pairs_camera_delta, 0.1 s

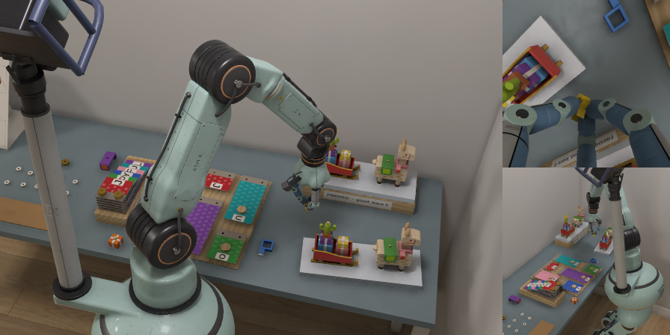R 152 90 1623, -1 73 68, -21 -67 71, 3, tips 0 -16 146, 6 4 146, -5 4 146. Base. Camera 1354, -1 -72 -70

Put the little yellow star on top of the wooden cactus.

position x=+25 y=+4 z=-50 rotation rx=-0.9 ry=+8.1 rz=+7.5 grip=-3 thumb thumb_x=+0 thumb_y=+11 thumb_z=-5 index index_x=-12 index_y=-7 index_z=-8 middle middle_x=+13 middle_y=-8 middle_z=-9
